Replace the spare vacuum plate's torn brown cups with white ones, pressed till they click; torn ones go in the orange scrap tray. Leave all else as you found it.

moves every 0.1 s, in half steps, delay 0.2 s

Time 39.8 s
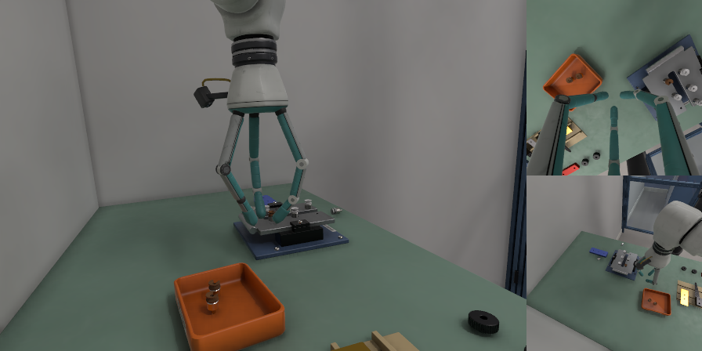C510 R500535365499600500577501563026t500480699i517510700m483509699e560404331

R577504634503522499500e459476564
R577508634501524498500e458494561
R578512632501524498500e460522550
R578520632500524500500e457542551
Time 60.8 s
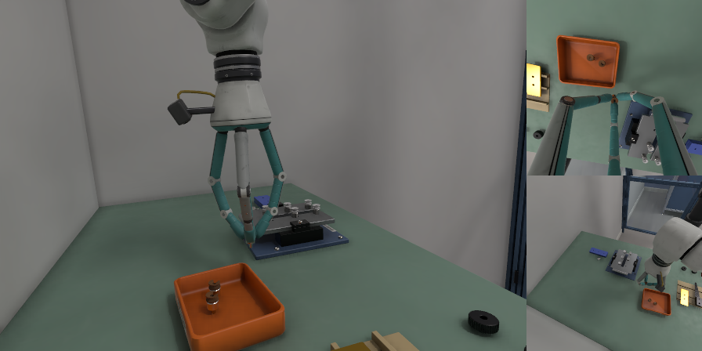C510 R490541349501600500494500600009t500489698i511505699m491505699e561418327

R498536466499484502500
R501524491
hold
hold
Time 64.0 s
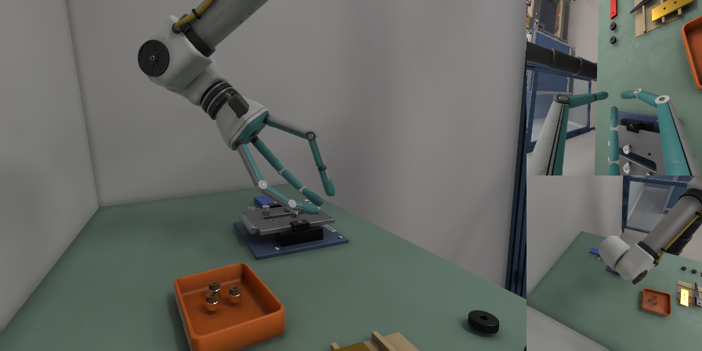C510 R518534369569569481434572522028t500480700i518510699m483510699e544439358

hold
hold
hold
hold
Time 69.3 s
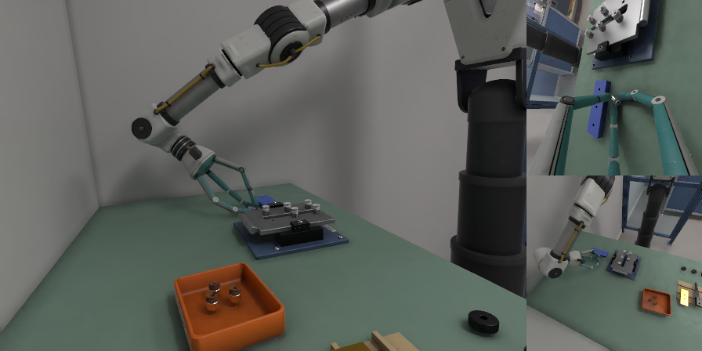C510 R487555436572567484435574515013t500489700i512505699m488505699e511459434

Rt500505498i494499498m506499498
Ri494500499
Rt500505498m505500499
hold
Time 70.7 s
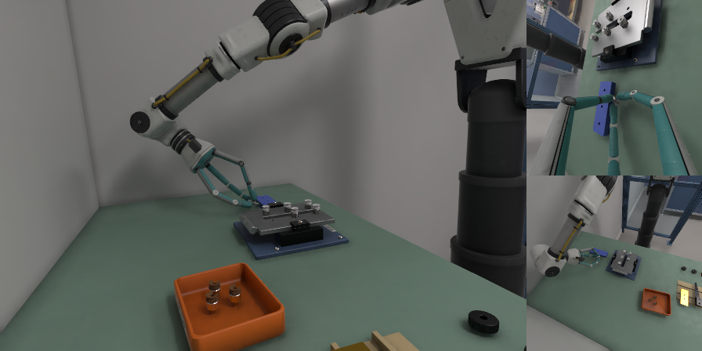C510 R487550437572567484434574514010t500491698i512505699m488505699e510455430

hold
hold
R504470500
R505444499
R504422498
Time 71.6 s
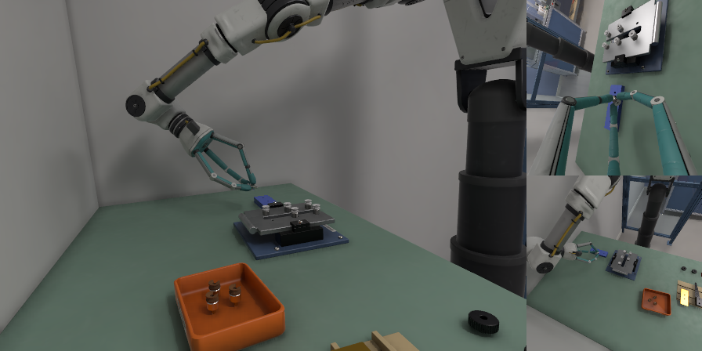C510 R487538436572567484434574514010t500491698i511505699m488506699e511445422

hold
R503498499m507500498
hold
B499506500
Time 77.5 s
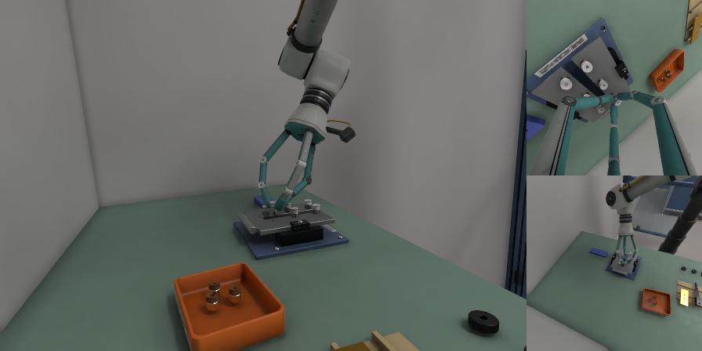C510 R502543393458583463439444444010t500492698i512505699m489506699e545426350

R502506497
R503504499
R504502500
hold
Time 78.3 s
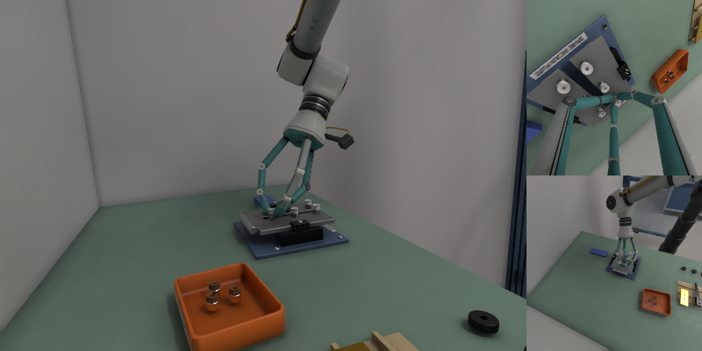C510 R501545392458583463439444444010t500492698i512506699m489506699e545428350

Rt500503499i492497497m508497497
Rt500501500i497499499m503499499
R501498498t500499500i501500500m499500500
Rt500498500i502501500m499501500
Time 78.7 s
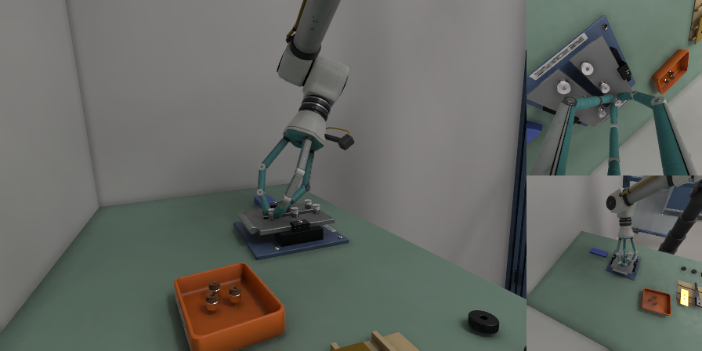C510 R501545392458583463439444444009t500493698i511506699m489506699e545428350

Rt500497500i502502500m498501500
Rt500496500i502502500m498502500
Rt500496500i502502500m498502500
Rt500495500i501500500m499501500
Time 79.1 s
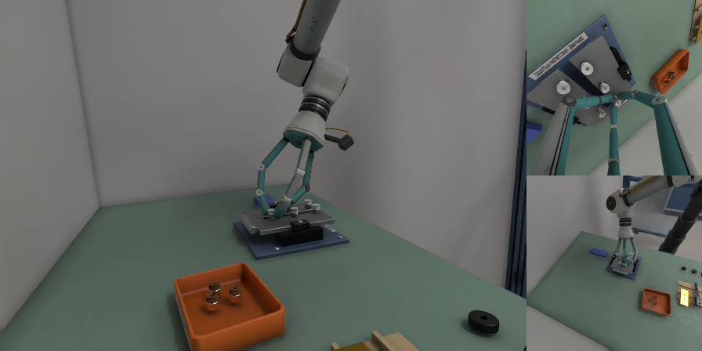C510 R501545392458583463439444444014t500490698i514507699m487507699e545428350

R504496498502500497500t500495501
R500484496510500487500t500495501i499500500
R495470490523500474500t500495501i499500500e528458458
R492464483536500461500t500496501
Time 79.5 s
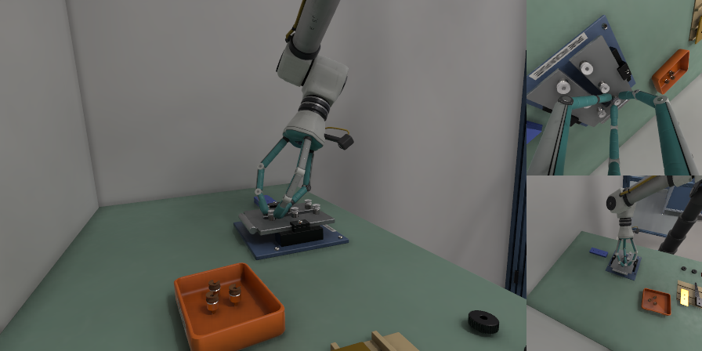C510 R501545392460584464437447443019t500486698i515508699m485508699e546427349

R485466482546500451500t500500501i499500500m502499500
R485476482553500448500t500503501i497498501m504498500
R482484484551500451500t500504500m504498500
R483490490536500468500t500505500i496498500m504498500e496468507
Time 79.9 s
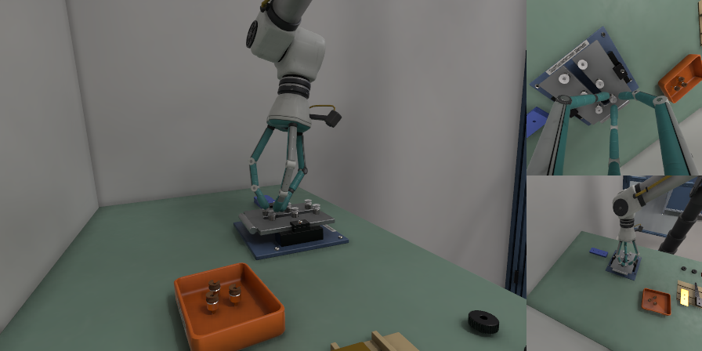C510 R501541391486598485427479435018t500484700i513508699m487507699e554421339

R489498495t500505500i495497500m504498500e491484511
R497506501507500497500t500505500i495497500m504498500e491492511
R502510501t500505500i495498500m504498500
R504514500t500505500i495497500m504498500
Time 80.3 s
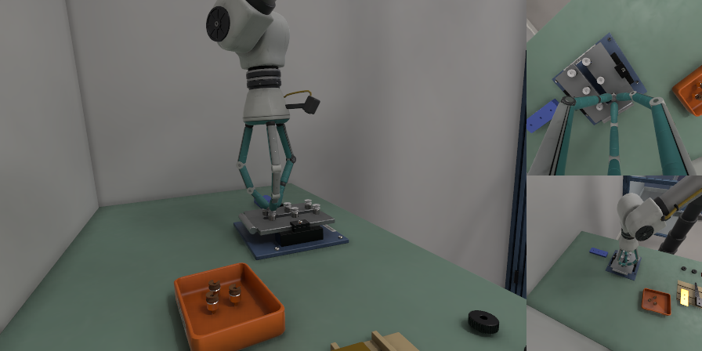C510 R499541391501600500426500433006t500490700i508504700m492505699e553417340

R504514498t500505500i496498500m504498500
R504514498t500501499i498499499m501499499
R504518498t500506497i492495496m507496496
Rt500510496i486492494m513492494
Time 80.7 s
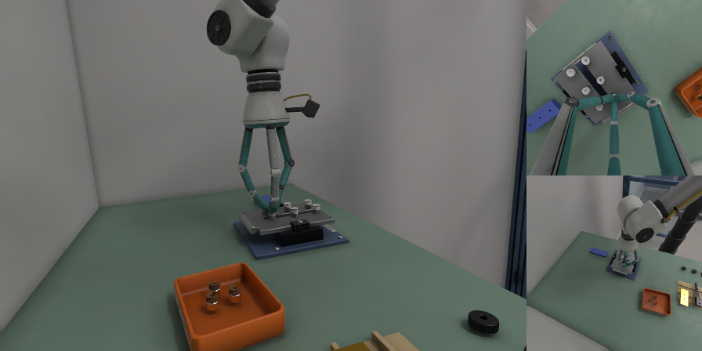C510 R499542391500600500426500433001t500493700i506504700m494504700e553418340

Rt500513495i483490493m516491493
hold
hold
R503502499t500511496i485492494m514492494
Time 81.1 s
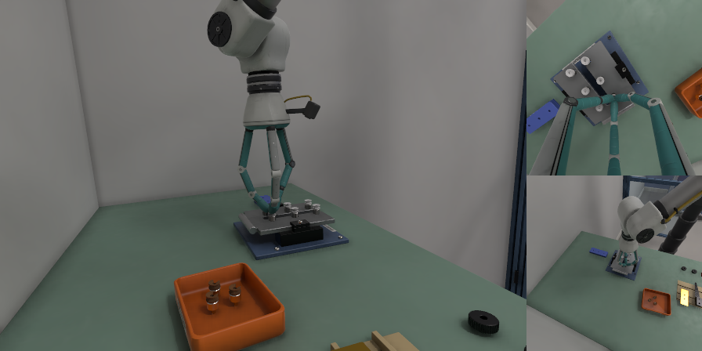C510 R499542391500600500426500433001t500493699i506503699m494503699e553418340

R503488499t500505498i492496497m507496497
R503468502t500493500i505503500m495503500
R506444506t500496501i503502501m496502501e508464495
R506414520t500490501i509506501m491505501e507444500
R508396533t500489501i511507501m489506501e501436510
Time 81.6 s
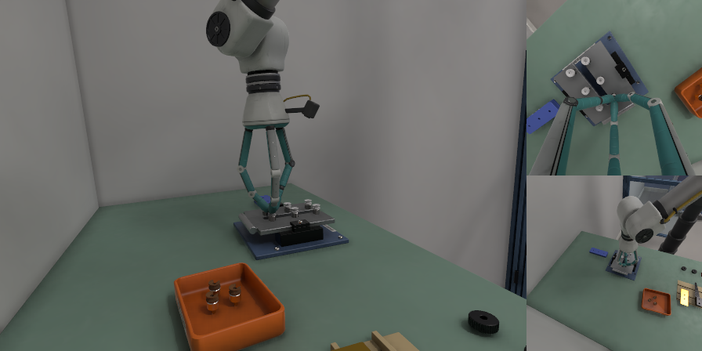C510 R499540391500600500426500433004t500491698i507504698m493504698e554415340

R507396546t500484500i514508500m486508500e498440515
R507404549t500483500i515508500m485509500e496448518
R508426537t500483500i516509500m485509500e494464517
R506446525t500483500i516509500m485509500e497474512
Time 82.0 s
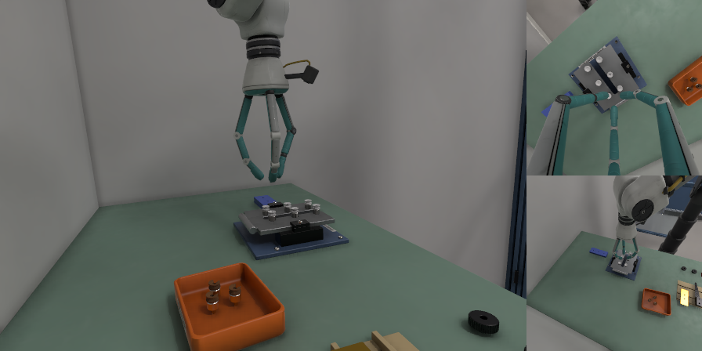C510 R500523397500600500426500433036t500475700i521512700m479512700e554404341

R504468509t500483500i516509500m484509500
Rt500483500i515509500m484509500
Rt500483500i515509500m484509500
R503496499t500489500m490506500
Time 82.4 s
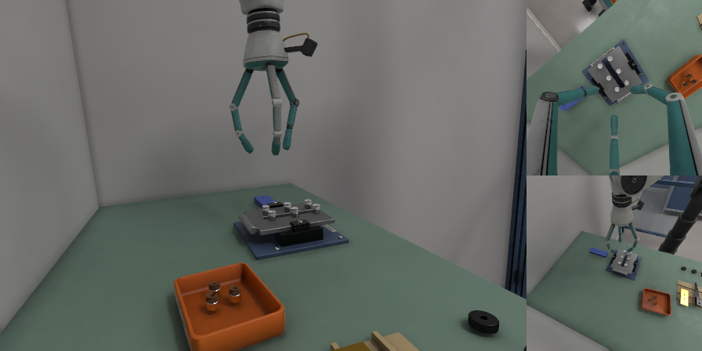C510 R501515401500600500426500433081t500452700i541523700m460523700e555400342

hold
hold
R503498499
hold
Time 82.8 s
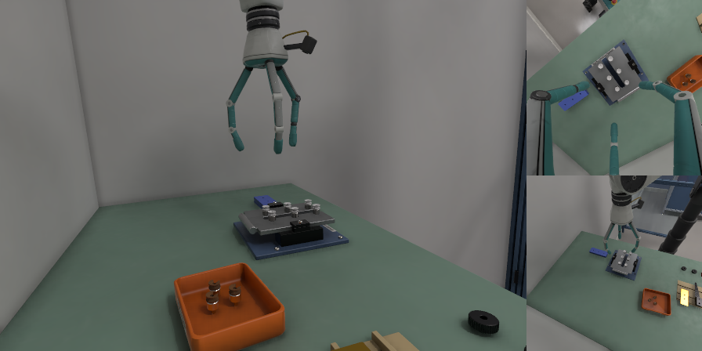C510 R501514401500600500426500433109t500439700i553531700m447530700e555400342

hold
hold
hold
hold
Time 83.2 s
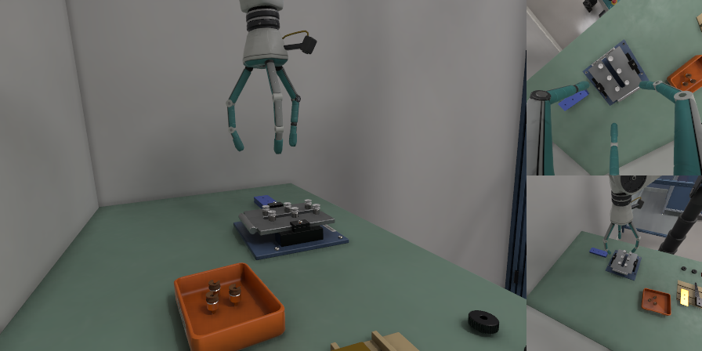C510 R501515401500600500426500433109t500439700i553531700m447530700e555400342

hold
hold
hold
hold
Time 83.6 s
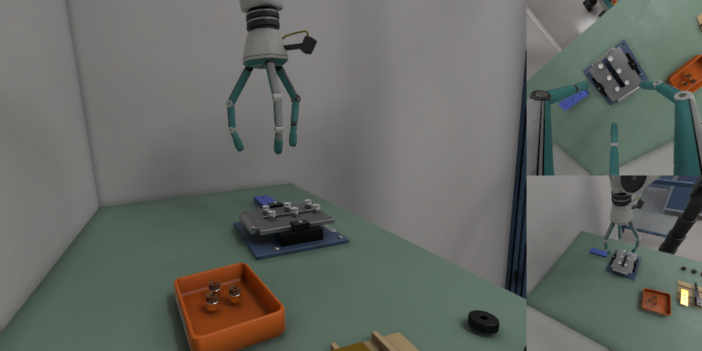C510 R501515401500600500426500433109t500439700i553531700m447530700e555400342

done
